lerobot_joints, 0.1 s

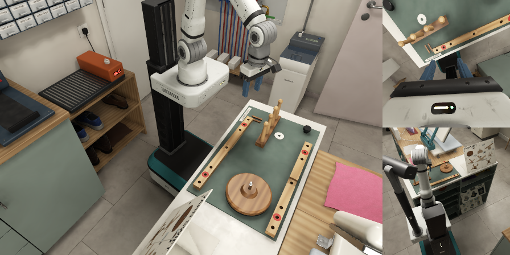R joints 14 4 120 0 56 0, 440 -93 231, -1 0 -100, -22 -97 1, 54. Torso joints 548. Base. Camera 784 -826 820, -47 52 -71, 76 65 -2
{"j1.pos": 13.5, "j2.pos": 4.4, "j3.pos": 120.4, "j4.pos": -0.5, "j5.pos": 55.9, "j6.pos": -0.4, "grip.pos": 49, "t1.pos": 548.2, "forward.pos": 0.0, "left.pos": 0.0, "turn_left.pos": 0.0}

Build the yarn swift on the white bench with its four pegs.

{"j1.pos": 8.8, "j2.pos": 10.7, "j3.pos": 113.5, "j4.pos": -0.1, "j5.pos": 56.1, "j6.pos": 5.0, "grip.pos": 49, "t1.pos": 548.2, "forward.pos": 0.0, "left.pos": 0.0, "turn_left.pos": 0.0}
